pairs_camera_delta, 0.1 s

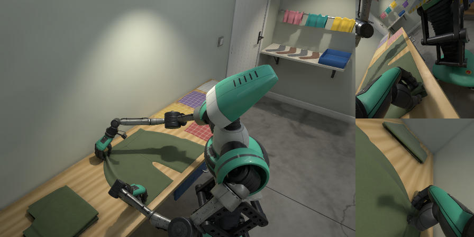R -433 228 1534, -8 79 61, -68 40 -62, 22, tips 16 24 124, 21 63 126, 4 59 125, -12 60 122, -28 59 109. L -183 417 1257, -1 83 56, -59 45 -67, 21, tips 15 -29 125, 21 -66 125, 4 -65 125, -12 -60 122, -28 -63 109. Base. Camera 1924, 1 -83 -56

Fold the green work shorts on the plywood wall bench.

R: position x=+1 y=+1 z=+6 rotation rx=+0.1 ry=+0.0 rz=-0.2 grip=-10 thumb thumb_x=-1 thumb_y=+5 thumb_z=+0 index index_x=+0 index_y=-5 index_z=+0 middle middle_x=+0 middle_y=-5 middle_z=+0 ring ring_x=+0 ring_y=-6 ring_z=+0 little little_x=+1 little_y=-5 little_z=+0 | L: position x=+1 y=+3 z=+3 rotation rx=-0.5 ry=+0.0 rz=+0.0 grip=-10 thumb thumb_x=+0 thumb_y=-6 thumb_z=+0 index index_x=+0 index_y=+5 index_z=+0 middle middle_x=+0 middle_y=+5 middle_z=+0 ring ring_x=+0 ring_y=+5 ring_z=+0 little little_x=+0 little_y=+5 little_z=+0 | base forward=+0 left=+0 turn_left=+0.0
